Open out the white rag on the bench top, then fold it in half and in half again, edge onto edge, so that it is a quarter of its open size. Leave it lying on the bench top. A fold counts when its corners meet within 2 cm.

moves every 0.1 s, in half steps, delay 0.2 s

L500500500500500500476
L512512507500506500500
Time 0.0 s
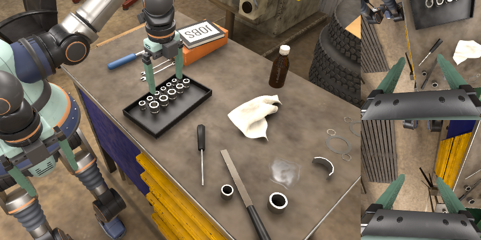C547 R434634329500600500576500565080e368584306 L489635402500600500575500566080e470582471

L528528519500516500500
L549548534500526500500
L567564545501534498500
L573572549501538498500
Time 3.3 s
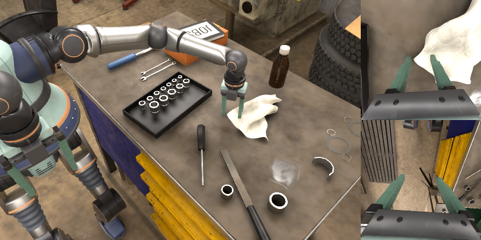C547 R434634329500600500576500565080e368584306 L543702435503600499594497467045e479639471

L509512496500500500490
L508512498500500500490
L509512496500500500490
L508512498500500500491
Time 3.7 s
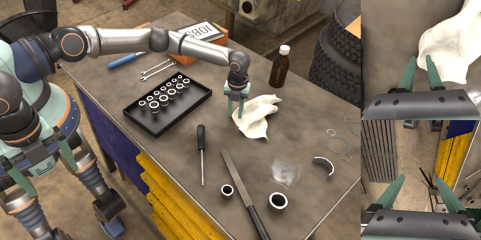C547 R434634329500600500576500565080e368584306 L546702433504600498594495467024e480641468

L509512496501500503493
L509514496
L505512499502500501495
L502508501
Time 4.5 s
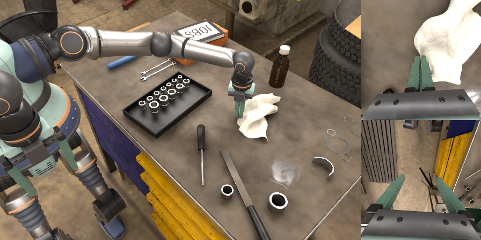C547 R434634329500600500576500565080e368584306 L549701432504600498594495467003e482642465

L503454499501500503500
L503464499
L501480498
hold
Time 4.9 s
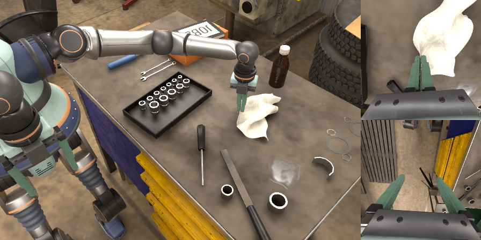C547 R434634329500600500576500565080e368584306 L550691432503600499595497468003e483639463

hold
hold
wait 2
R502502504500498496464 L503482499
R507506509501494491500 L503458499
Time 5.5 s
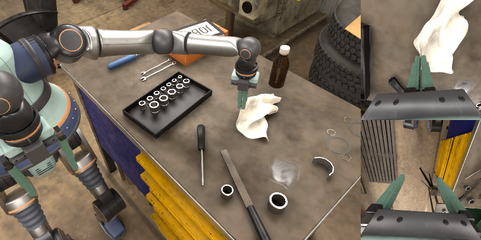C547 R434634329500600500576500565080e368584306 L550689432503600499595497467003e484639463

R512510514499488486500 L504426498502500501500
R518512520498484480500 L506402494
R523514523498482476500 L504388489
R524516526498482476500 L501382487500498500500e522448464
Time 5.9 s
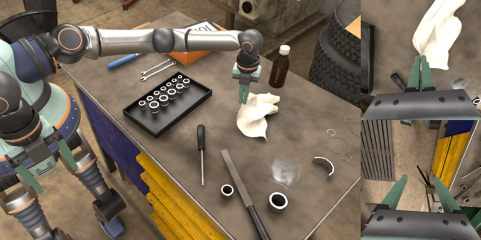C547 R436635331506600500573496568062e367585305 L551680432503600499595497467003e485636461

R522516525498482476500 L497394482e515434479
R519514523497484477500 L495410481e506430494
R517512522496486479500e494502494 L493420480499498497500e502430497
R520514521496486479500e494508494 L490420473e498430496
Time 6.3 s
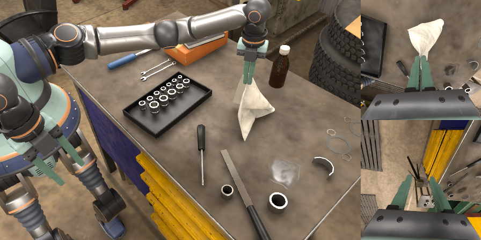C547 R441638336524597500561485578044e364587302 L551655429503600500595497468003e489625454

R523516523494484475500e495512492 L486416468499498497500e493428491
R524516526492482474500 L480412463499498497500e492424486
R528518531490480470500 L473410451498498496500e486424485
R532522536488480465500 L464406439499498495500e486424477
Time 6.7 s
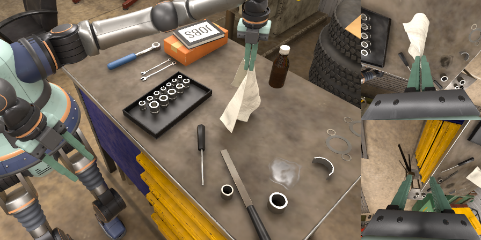C547 R445641341540592501549478585044e363588300 L549638424505600500595495470003e489610453

R534524537485480463500 L455416427499498495500e484434476
R534524537482480464500 L448432420498498496500e485448475
R535524539482480464500 L444450415495498497500e489464475
R536522538480482463500 L439464407494498499500e489468475
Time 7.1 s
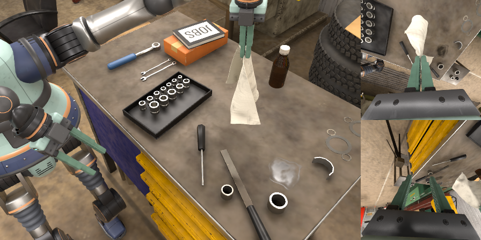C547 R452646348561579500530477593044e364590300 L541618411508600499595492471003e486594448

R534522537478484463500 L434476400494498499500e485460475
R534522537478486463500 L429486397494498499500e486466473
R535520535479486464500 L428494398494496499500e492478467
R532516533480486467500 L434500404494498499500e495486462
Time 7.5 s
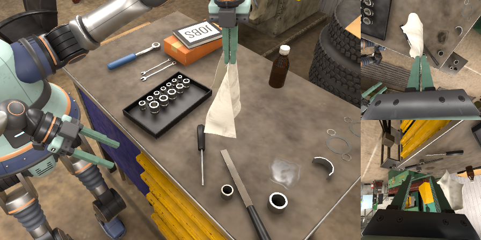C547 R459651357580560499511486598044e371596301 L528610391511599495596489473003e483586443

R522512522485490475500 L450502428497498498500
R513506513492494486500e516512512 L468502455
R506502506497498493500e508492510 L485500479497500501500
R502498501e502494504
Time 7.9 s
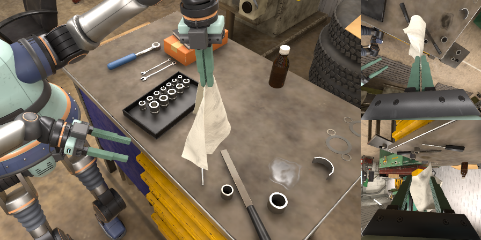C547 R465655364591541501500498600044e379607304 L514610372512599492596486476003e481582435

L502500501
hold
hold
hold
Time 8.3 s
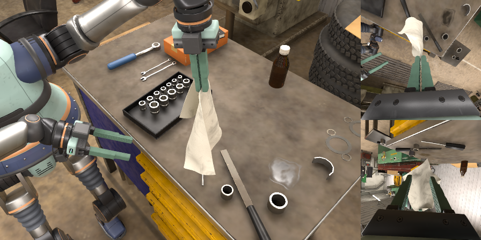C547 R466655365593538501499499600044e380606305 L512610369512599491596486476003e481582434

hold
hold
hold
hold
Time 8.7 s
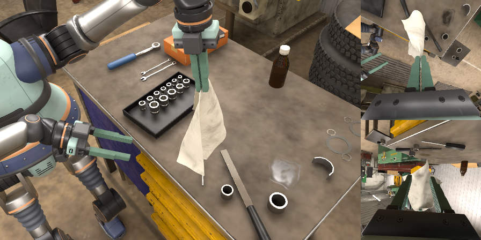C547 R466655365593538501499499600044e380606305 L512610369512599491596486476003e481582434

hold
hold
hold
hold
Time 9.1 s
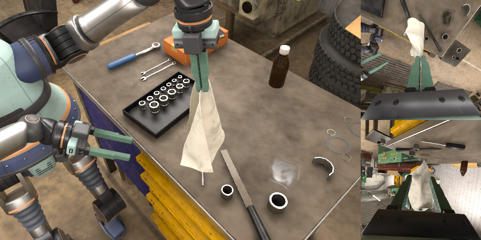C547 R466655365593538501499499600044e380606305 L512610369512599491596486476003e481582434

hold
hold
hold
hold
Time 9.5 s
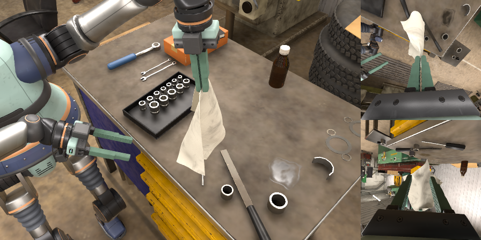C547 R466655365593538501499499600044e380606305 L512610369512599491596486476003e481582434

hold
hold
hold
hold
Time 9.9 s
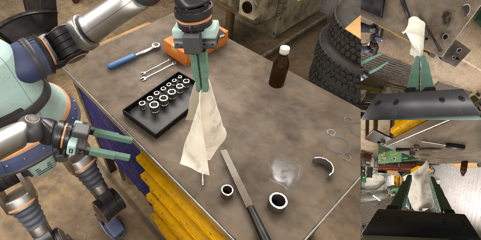C547 R466655365593538501499499600044e380606305 L512610369512599491596486476003e481582434

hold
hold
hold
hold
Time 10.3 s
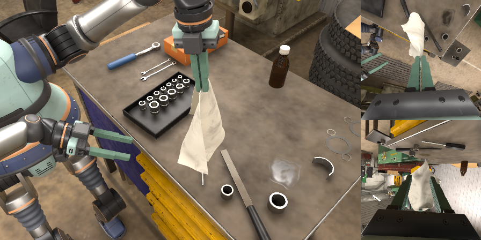C547 R466655365593538501499499600044e380606305 L512610369512599491596486476003e481582434

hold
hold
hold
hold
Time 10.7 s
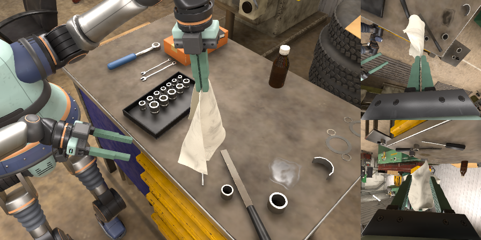C547 R466655365593538501499499600044e380606305 L512610369512599491596486476003e481582434

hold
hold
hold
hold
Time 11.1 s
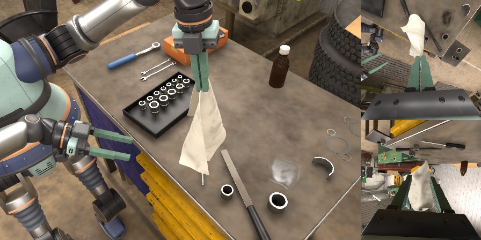C547 R466655365593538501499499600044e380606305 L512610369512599491596486476003e481582434

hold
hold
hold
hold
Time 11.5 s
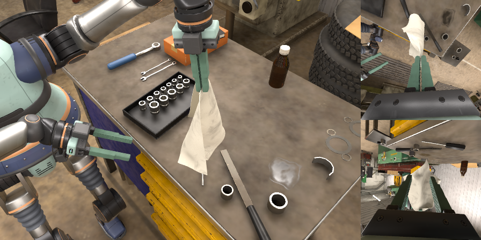C547 R466655365593538501499499600044e380606305 L512610369512599491596486476003e481582434

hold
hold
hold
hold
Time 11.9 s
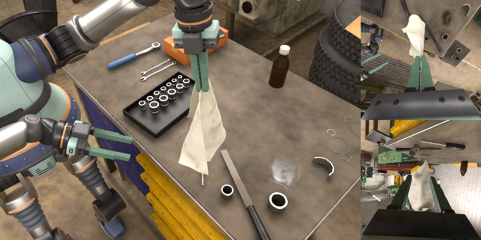C547 R466655365593538501499499600044e380606305 L512610369512599491596486476003e481582434

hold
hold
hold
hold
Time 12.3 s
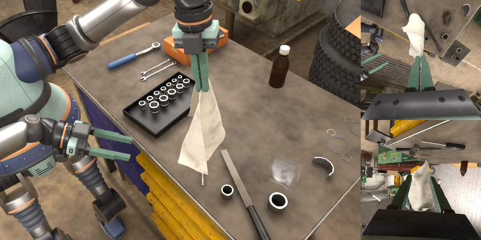C547 R466655365593538501499499600044e380606305 L512610369512599491596486476003e481582434

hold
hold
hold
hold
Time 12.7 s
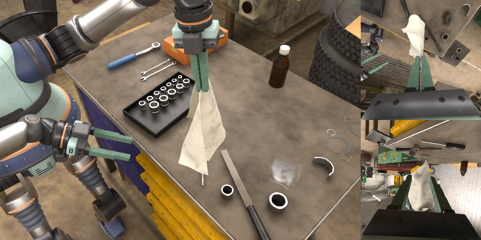C547 R466655365593538501499499600044e380606305 L512610369512599491596486476003e481582434

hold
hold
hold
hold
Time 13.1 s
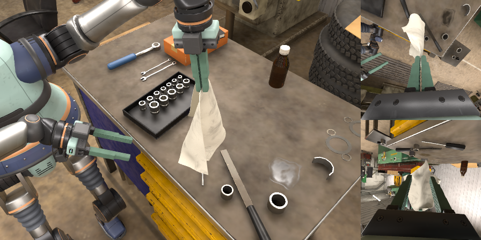C547 R466655365593538501499499600044e380606305 L512610369512599491596486476003e481582434

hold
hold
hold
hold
